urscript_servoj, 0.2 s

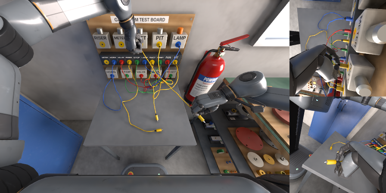R joints 14 114 -40 120 -23 58 79, 358 -250 873, -7 16 -98, 1 99 16, 0, tips 17 38 107, 24 52 109, 6 44 70, -13 41 62. L joints 106 49 -89 63 -60 75 -9, 673 21 1055, 57 -61 -54, 44 -34 84, 0, tips 15 -40 108, 25 -56 110, 6 -44 70, -13 -40 63. Torso joints 531. Base. Head 0 50. Camera 124 1 1282, 65 0 -76, 0 -100 0
servoj([0.2513, 1.9972, -0.7059, 2.0893, -0.4038, 1.0170, 1.3810]) # right
rq_move(255) # right
set_thumb([0.017, 0.038, 0.107]) # right
set_index([0.024, 0.052, 0.109]) # right
set_middle([0.006, 0.044, 0.070]) # right
set_ring([-0.013, 0.041, 0.062]) # right
servoj([1.8446, 0.8497, -1.5592, 1.1068, -1.0487, 1.3148, -0.1546]) # left
rq_move(255) # left
set_thumb([0.015, -0.040, 0.108]) # left
set_index([0.025, -0.056, 0.110]) # left
set_middle([0.006, -0.044, 0.070]) # left
set_ring([-0.013, -0.040, 0.063]) # left
set_torso([0.531])
set_base([0.000, 0.000, 0.0000])
set_head([-0.0013, 0.8685])

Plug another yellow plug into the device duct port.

servoj([0.2505, 1.9918, -0.7054, 2.0849, -0.4073, 1.0191, 1.3827]) # right
rq_move(254) # right
set_thumb([0.017, 0.041, 0.106]) # right
set_index([0.024, 0.049, 0.107]) # right
servoj([1.8443, 0.8549, -1.5569, 1.1136, -1.0535, 1.3080, -0.1568]) # left
set_thumb([0.018, -0.044, 0.105]) # left
set_index([0.023, -0.047, 0.106]) # left
set_middle([0.006, -0.044, 0.071]) # left
set_base([0.000, 0.000, -0.0004])
